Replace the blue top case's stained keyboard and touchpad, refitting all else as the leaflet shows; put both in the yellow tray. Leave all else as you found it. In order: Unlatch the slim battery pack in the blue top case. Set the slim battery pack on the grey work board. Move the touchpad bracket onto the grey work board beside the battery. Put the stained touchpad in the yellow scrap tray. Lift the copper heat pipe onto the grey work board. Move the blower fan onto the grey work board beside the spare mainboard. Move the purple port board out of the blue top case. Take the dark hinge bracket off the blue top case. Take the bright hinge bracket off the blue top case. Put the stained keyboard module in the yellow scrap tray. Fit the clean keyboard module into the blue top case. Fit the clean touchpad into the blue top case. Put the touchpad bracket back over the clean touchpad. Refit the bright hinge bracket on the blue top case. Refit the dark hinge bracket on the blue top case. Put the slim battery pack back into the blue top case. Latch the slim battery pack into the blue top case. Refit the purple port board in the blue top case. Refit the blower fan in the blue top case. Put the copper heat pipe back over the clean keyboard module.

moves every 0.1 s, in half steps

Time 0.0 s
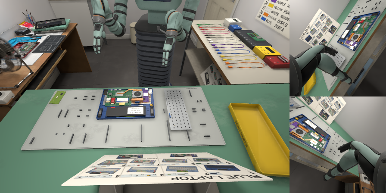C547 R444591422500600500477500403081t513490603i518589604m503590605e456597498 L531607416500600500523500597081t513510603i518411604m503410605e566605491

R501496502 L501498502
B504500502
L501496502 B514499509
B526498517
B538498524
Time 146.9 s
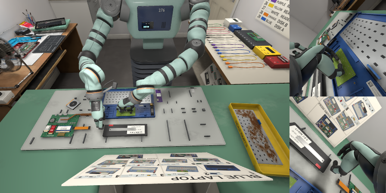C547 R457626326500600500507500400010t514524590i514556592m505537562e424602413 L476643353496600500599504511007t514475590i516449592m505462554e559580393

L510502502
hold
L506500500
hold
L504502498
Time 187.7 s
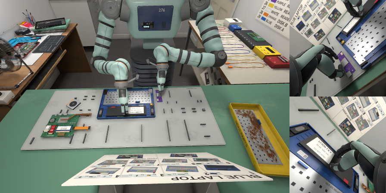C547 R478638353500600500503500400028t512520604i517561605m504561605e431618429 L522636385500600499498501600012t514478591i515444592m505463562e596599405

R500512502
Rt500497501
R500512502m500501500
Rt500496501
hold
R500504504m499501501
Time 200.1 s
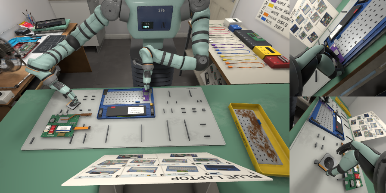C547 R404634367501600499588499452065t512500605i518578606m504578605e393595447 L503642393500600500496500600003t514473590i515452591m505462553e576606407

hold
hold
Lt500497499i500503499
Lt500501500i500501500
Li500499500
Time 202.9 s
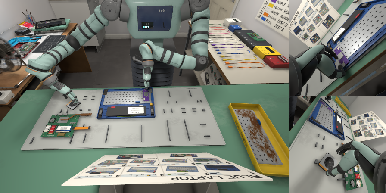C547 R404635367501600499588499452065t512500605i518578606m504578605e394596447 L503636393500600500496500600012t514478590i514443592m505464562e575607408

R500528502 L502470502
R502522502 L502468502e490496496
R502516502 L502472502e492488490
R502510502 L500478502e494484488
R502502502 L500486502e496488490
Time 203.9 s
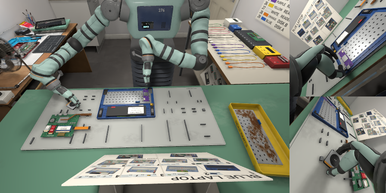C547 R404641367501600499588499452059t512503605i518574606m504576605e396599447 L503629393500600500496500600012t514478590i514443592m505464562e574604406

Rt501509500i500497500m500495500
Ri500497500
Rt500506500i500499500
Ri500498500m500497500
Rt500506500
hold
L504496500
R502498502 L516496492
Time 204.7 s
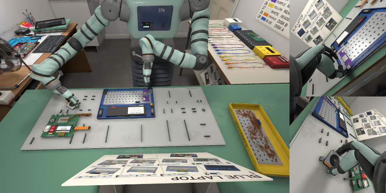C547 R404641367501600499588499452054t513505604i518572606m504572605e396599447 L504628393500600500496500600012t514478590i514443592m505464562e574604406

R502494502 L532496481
R502490502 L553494467
R504484502 L569492457
R508474504500502500500 L581490447
R516468506500504500500 L585490443
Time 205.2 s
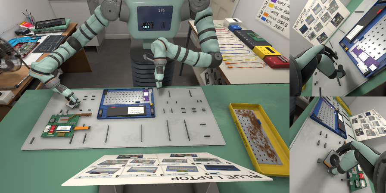C547 R405639367501600499587499451053t513506605i518572606m504572605e395598448 L518628382500600500496500600012t514478590i514443592m505464562e591601405

R542470511500512500500 L577490449
R570476515500518500500 L563490459
R588484520500524500500e507520530 L544492473
R600490522500530498500e514528528 L530496483
R604492522500534498500e516528524 L518498490
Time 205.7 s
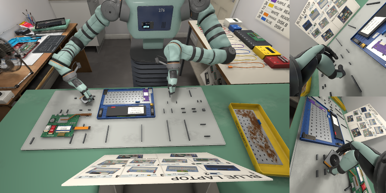C547 R426634372500600500574500433053t513506605i518572606m504572605e395600455 L534626372500600500496500600012t514478590i514443592m505464562e606595407

R604494522500536500500e518528514
R604494522500540500500e524530506
R604494522500542498500e532538497
R604494522500540498500e544544485
R604494522500540498500e556550475
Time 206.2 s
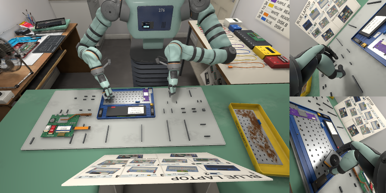C547 R452633376500600500547500412053t513506605i518572606m504572605e403610456 L534626371500600500496500600012t514478590i514443592m505464562e606595407

R604492522498540500500e571554469
R602494522498538500500e587558465
R602494522500536498500
R602494522500532498500 L500496502
R592500520500524500500
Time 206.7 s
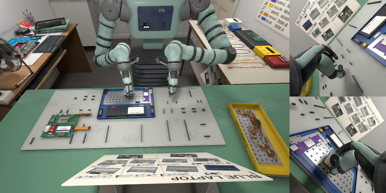C547 R483632382500600499512499401053t513506605i518572606m504572605e428625448 L534626371500600500496500600012t514478590i514443592m505464562e606595407

R576508517500518500500
R548518513500512500500
R522522506
R504514502
R498504502500500500500
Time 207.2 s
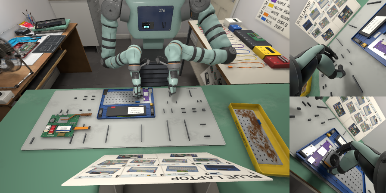C547 R492637384500600499504499400053t513506605i518572606m504572605e439629448 L534626371500600500496500600012t514478590i514443592m505464562e606595407

hold
hold
hold
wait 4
R498498502
L498498502
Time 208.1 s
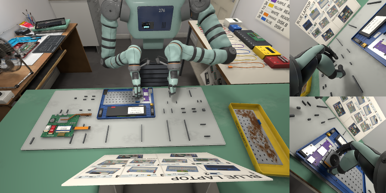C547 R491637384500600499504499400053t513506605i518572606m504572605e439629448 L534626371500600500496500600012t514478590i514443592m505464562e606595407

hold
hold
L500496502
hold
R502504502500502500500
R502510502500504500500e496498498
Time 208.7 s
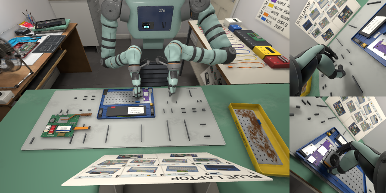C547 R491638384500600499504499400053t513506605i518572606m504572605e439629448 L534626371500600500496500600012t514478590i514443592m505464562e606595406

R502510502e494496496
R500506500
R500502502
R500500502
hold
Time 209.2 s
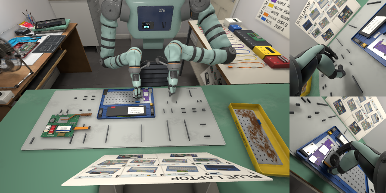C547 R492640384500600499502499400053t513506605i518572606m504572605e437628448 L534626371500600500496500600012t514478590i514443592m505464562e606595407

hold
Rt500503500m500499500
Rt500499500i500499500m500499500
Ri500501500m500501500
Rt500498500i500502500m500502500
Rt500498500i500503500m500503500
Rt500497500i500504500m500504500
Rt500497500m500504500
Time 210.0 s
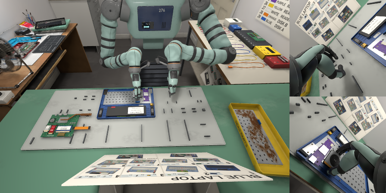C547 R492640384500600499502499400060t512503605i518576606m504575605e437628448 L534626371500600500496500600012t514478590i514443592m505464562e606595407

Rt500497500i500501500
hold
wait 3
R500480502
R500462502
R500458502i500501500m500501500
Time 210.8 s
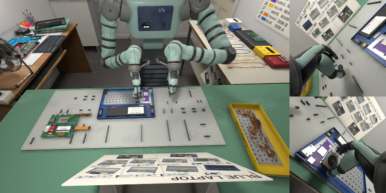C547 R491636384500600499502499400063t512501605i518576606m504577605e440629448 L534626371500600500496500600012t514478590i514443592m505464562e606595407

R500462502
R500476502i500502500
R500490502
hold
hold
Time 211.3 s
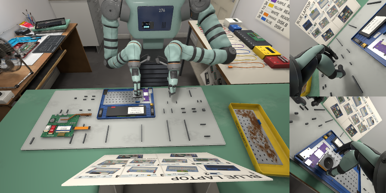C547 R491631384500600499502499400065t512501605i518578606m503578605e444629447 L534626371500600500496500600012t514478590i514443592m505464562e606595407

hold
Rt500499500i499502500m500495499
Rt500495500i497505499m500478492
Rt500492500i496509499m501466478
Rt500491499i496509498m501467467
Ri498506499m500480468
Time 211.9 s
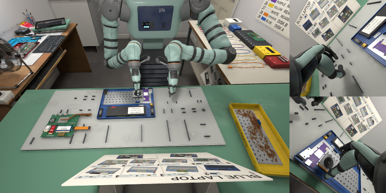C547 R491631384500600499502499400060t512492604i514588604m504541578e445629447 L534626371500600500496500600012t514478590i514443592m505464562e606595407

Ri498502499m500492483
Rm501498491
Rm501499495
R498498500t501502501i500498501
R484498494500502500500t501507501i500493498m500500498
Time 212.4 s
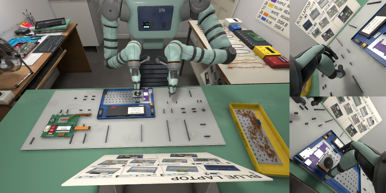C547 R491631383500600499502499400057t513491604i513585605m505536563e444629447 L534626371500600500496500600012t514478590i514443592m505464562e606595407

R464498483t500510497i500488491e466490491
R437500469500502500500t500511494i500489488e442484489
R415500459500504500500t500510492i500491488e428478491
R401502452498504500500t499505493i500498494
R393502446498506500500i500497497
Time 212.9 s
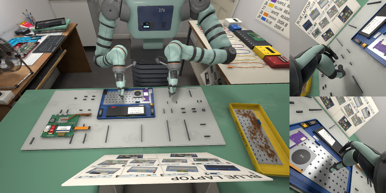C547 R470632373500600499499499400030t511510605i513569592m505537562e429624445 L534626371500600500496500600012t514478590i514443592m505464562e606595407

R389502446498506500500i500497499
R389500446498506500500t500498489
R391500446498508500500t500503493
R391500446498508502500i500499500
R391502446498508502500t500505498
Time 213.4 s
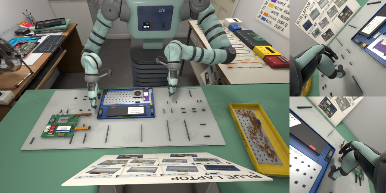C547 R439633357500600499493499400029t513510591i513566591m505537562e412615445 L534626371500600500496500600012t514478590i514443592m505464562e606595407

R391502446498508500500t500501500i500498500
R391502446498506500500t500503499i500496499m500500497
R397502448498506502500i500501500m501500500
R409500454i500501500m500500501
R427500465498504502500
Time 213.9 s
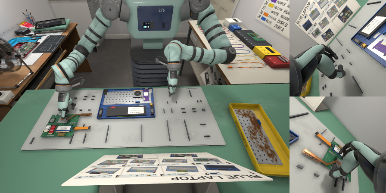C547 R410634343500600498488498401025t513514590i513565591m505537562e405606439 L534626371500600500496500600012t514478590i514443592m505464562e606595407

R448500475
R466498483
R484498494
R498498500
hold
hold
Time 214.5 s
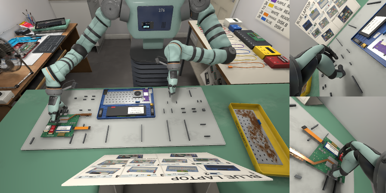C547 R404635340500600498487498401025t513514590i513565591m505537563e404604437 L534626371500600500496500600012t514478590i514443592m505464562e606595407

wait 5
R504494502
hold
hold
hold
R504512502
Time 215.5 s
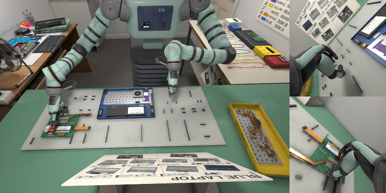C547 R404635340500600498487498401025t513514590i513565591m505537563e404604437 L534626371500600500496500600012t514478590i514443592m505464562e606595407

R504526504498502500500
R502526504
R502522502
R502516502
R502510502
